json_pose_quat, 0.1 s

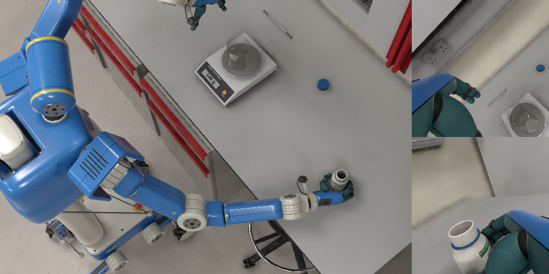R 677 -641 31, 80 37 -47, 42 -91 0, 53, tips 16 14 124, 21 82 125, 4 83 125. L 602 -58 427, 0 0 -100, -100 0 0, 96, tips 15 12 123, 21 -106 124, 4 -106 125. Camera -1 -936 1866, 21 36 -91, 78 -62 -6
{"right": {"position": [0.677, -0.641, 0.031], "rotation": [0.109, -0.836, -0.185, -0.505], "gripper": 0.053, "thumb": [0.016, 0.014, 0.124], "index": [0.021, 0.082, 0.125], "middle": [0.004, 0.083, 0.125]}, "left": {"position": [0.602, -0.058, 0.427], "rotation": [0.000, 0.707, -0.707, -0.001], "gripper": 0.096, "thumb": [0.015, 0.012, 0.123], "index": [0.021, -0.106, 0.124], "middle": [0.004, -0.106, 0.125]}}

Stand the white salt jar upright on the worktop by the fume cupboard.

{"right": {"gripper": 0.066, "thumb": [0.016, 0.007, 0.124], "index": [0.021, 0.088, 0.125], "middle": [0.004, 0.088, 0.125]}}
